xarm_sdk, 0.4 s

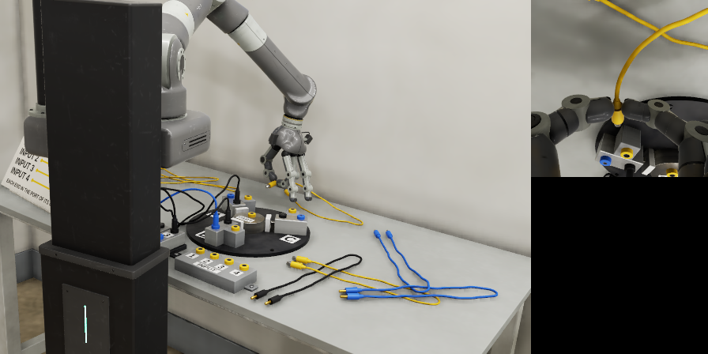R 616 -65 73, -8 16 -98, -42 -90 -11, 7, tips 0 -18 158, 30 107 170, 0 12 161, -30 106 170. Base. Camera -1023 -729 636, 88 38 -30, 41 -91 6
arm.set_servo_cartesian([615.9, -65.2, 72.7, -173.4, 7.9, -24.3])
arm.set_gripper_position(37)
arm.move_thumb(0.0, -17.9, 158.1)
arm.move_index(30.3, 107.2, 169.7)
arm.move_middle(0.0, 12.1, 160.9)
arm.move_ring(-30.3, 106.5, 170.0)
base.move(0.0, 0.0, 0.0)

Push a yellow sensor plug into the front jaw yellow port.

arm.set_servo_cartesian([559.3, -106.4, 87.4, -170.4, -2.4, -0.8])
arm.set_gripper_position(0)
arm.move_thumb(0.0, -4.8, 150.1)
arm.move_index(30.3, 104.2, 171.7)
arm.move_middle(0.0, -7.9, 147.9)
arm.move_ring(-30.3, 103.3, 171.3)
